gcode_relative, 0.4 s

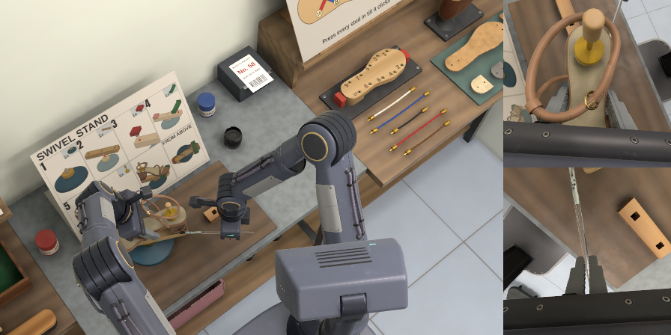R 404 -142 903, -1 0 -100, 76 -65 0, 5. L 528 10 927, -21 -46 -86, -91 41 0, 51. Base. Camera -161 325 2590, 35 -32 -88, -62 -78 4

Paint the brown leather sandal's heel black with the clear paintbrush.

T1 G91 G1 X-16.4 Y13.2 Z3.5 A-0.1 B0.3 C-5.2 S0.0
T2 G91 G1 X-0.3 Y0.2 Z0.2 A0.0 B0.0 C0.0 S32.5
